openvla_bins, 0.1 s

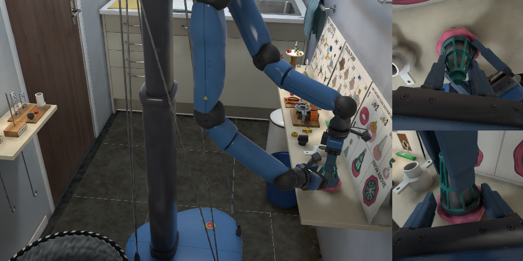R 452 157 1352, 78 2 63, 56 45 -70, 80. L 466 117 1335, -1 85 53, -44 47 -76, 41. Base. Camera 1689, 2 -85 -53

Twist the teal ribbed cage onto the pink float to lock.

128 128 128 128 128 128 218 128 128 128 128 128 128 185 128 128 128
